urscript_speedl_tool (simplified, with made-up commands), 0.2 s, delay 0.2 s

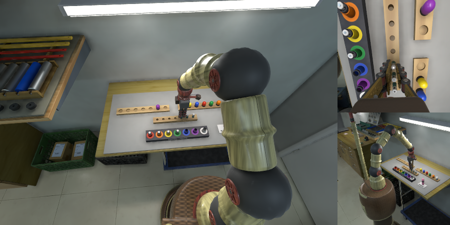R 85 783 507, 1 100 0, -9 0 100, 12. Camera 861, 0 83 55, 100 0 0

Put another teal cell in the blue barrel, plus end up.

speedl(in_tool([-0.009, -0.078, -0.096, 0.00, 0.00, 0.00]), a=5)
rq_move(255)
